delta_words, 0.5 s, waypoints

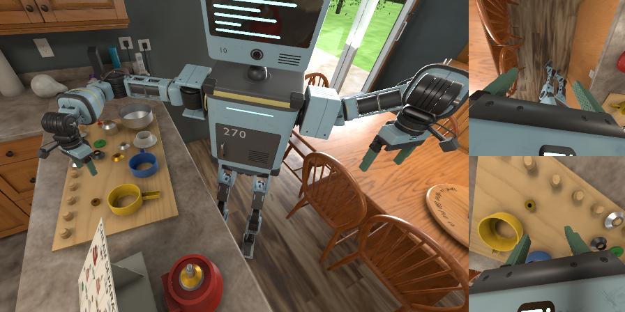R -528 648 574, 0 100 -2, -89 1 45, 68. L 437 409 427, 0 100 0, -96 0 -28, 110. Base. Camera 797, 4 69 72, 100 -6 0

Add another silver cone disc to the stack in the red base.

R left 151 down 46 away 121 cw 2 L right 0 B500500500
